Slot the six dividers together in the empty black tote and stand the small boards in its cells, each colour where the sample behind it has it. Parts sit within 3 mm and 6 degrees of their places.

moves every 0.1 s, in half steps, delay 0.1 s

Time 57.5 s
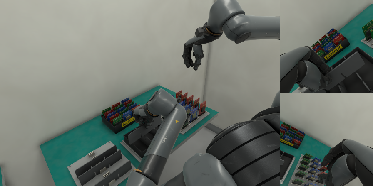C532 R545569411500600500458500591017t517530624i525564625m506564624r487540567e642544407 L495629394496600506562507422000t516459623i524446624m506446624r487458557e482606290

L532512504
hold
hold
hold
hold
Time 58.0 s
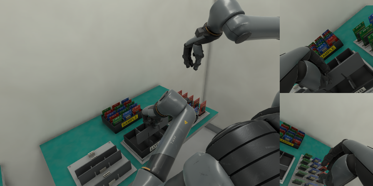C532 R545569410500600500458500591017t517530624i525564625m506564624r487540567e642544407 L503631395496600505562507422000t516459623i524446624m506446624r487458557e485609293

hold
L504508499499502508500
L507518499499504514500t507467483r500499499
L504522499
L500522500
L500520500
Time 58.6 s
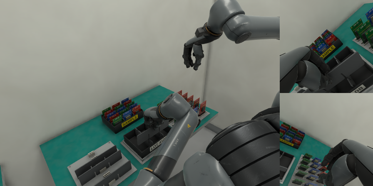C532 R545569410500600500458500591017t517530624i525564625m506564624r487540567e642544407 L504633395490599505560510421000t517459623i524446624m506446624r486457557e486609294

L500518500
L501510502
L503504503
L500504500505500496500
L497508497506500492500
